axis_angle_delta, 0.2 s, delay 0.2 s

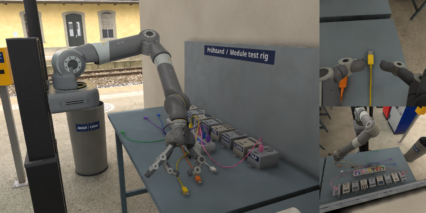R 378 -444 59, -21 -61 -76, -97 24 8, 28, tips 0 -27 158, 30 123 159, 0 24 160, -30 125 157. Base. Camera 11 -1163 554, 35 89 -28, 93 -38 -3

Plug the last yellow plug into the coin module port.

position: -0.1 -0.2 -0.9; rotation: 0.01 -0.14 0.99 0.5; gripper: 2.8; thumb: 0.0 0.0 0.0; index: 0.0 0.3 -0.2; middle: 0.0 0.0 0.0; ring: 0.0 0.1 0.0
base: 0.0 0.0 0.0
